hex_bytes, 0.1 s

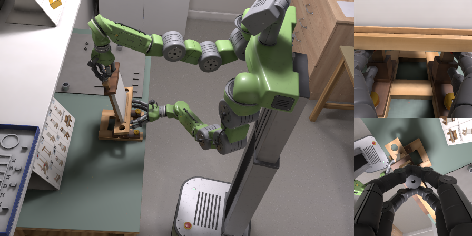R -195 1162 1211, 2 100 0, -89 2 45, 0, tips 19 -5 146, 18 2 145, -18 7 147, -18 1 144. L -88 1480 1281, -98 21 -1, -1 0 100, 124, tips 19 70 147, 18 -70 147, -18 -70 147, -18 70 147. Base. Camera 1579, 7 76 65, 100 -10 0

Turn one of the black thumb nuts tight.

8008008008057FE889FFF7FF7A881680086381F80086281B80079581F800800800800800800063800800800800800800800800800800800800800800800
